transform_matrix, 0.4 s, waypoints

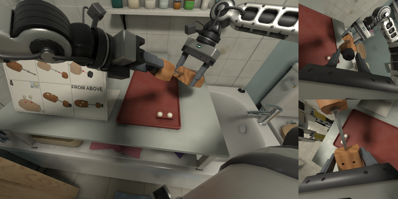R 390 -311 161, -7 49 -87, 99 15 0, 73. L 366 -161 259, 13 -84 -52, -73 -44 52, 47. Base. Head -26 46. Camera 113 -35 427, 62 -30 -72, -43 -90 0
right matrix: -0.131 0.989 -0.071 0.390 0.857 0.148 0.493 -0.311 0.498 0.004 -0.867 0.161; gripper: 0.073
left matrix: 0.665 -0.734 0.134 0.366 -0.314 -0.439 -0.842 -0.161 0.677 0.518 -0.523 0.259; gripper: 0.047
base: 0.000 0.000 0.000
head: -0.447 0.806

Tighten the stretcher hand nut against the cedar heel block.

right matrix: -0.131 0.989 -0.070 0.390 0.857 0.148 0.494 -0.311 0.499 0.004 -0.867 0.162; gripper: 0.063
left matrix: 0.665 -0.735 0.134 0.361 -0.314 -0.438 -0.842 -0.138 0.678 0.517 -0.522 0.283
head: -0.446 0.806
